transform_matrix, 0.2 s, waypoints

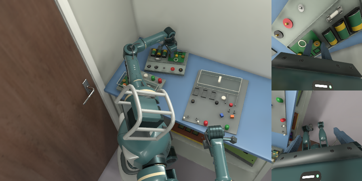R 334 -113 1103, 0 0 -100, 0 -100 0, 110. L 299 676 909, -1 0 -100, -25 97 0, 29. Base. Camera 93 -585 2477, -4 55 -84, 98 -15 -15
right matrix: 1.000 -0.002 0.000 0.334 -0.002 -1.000 0.002 -0.113 0.000 -0.002 -1.000 1.103; gripper: 0.110
left matrix: -0.967 -0.255 -0.006 0.299 -0.254 0.967 -0.003 0.676 0.007 -0.002 -1.000 0.909; gripper: 0.029
base: 0.000 0.000 0.000

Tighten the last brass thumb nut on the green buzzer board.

left matrix: -0.967 -0.255 -0.007 0.299 -0.255 0.967 -0.003 0.675 0.007 -0.001 -1.000 0.908; gripper: 0.014
